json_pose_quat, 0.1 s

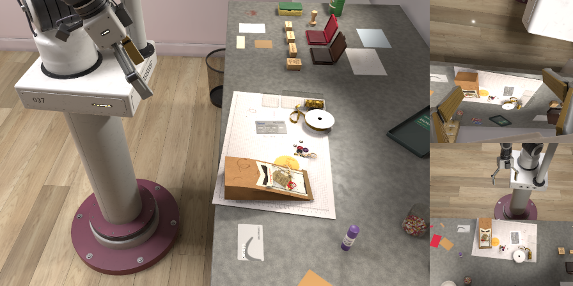R 188 264 968, -9 38 -92, -92 -38 -7, 142. Camera 840 508 1444, -70 -9 -71, -12 99 0
{"arm": {"position": [0.188, 0.264, 0.968], "rotation": [0.139, -0.819, 0.538, 0.145], "gripper": 0.142}}

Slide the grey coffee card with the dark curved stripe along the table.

{"arm": {"position": [0.213, 0.267, 0.961], "rotation": [0.143, -0.880, 0.447, 0.071], "gripper": 0.107}}
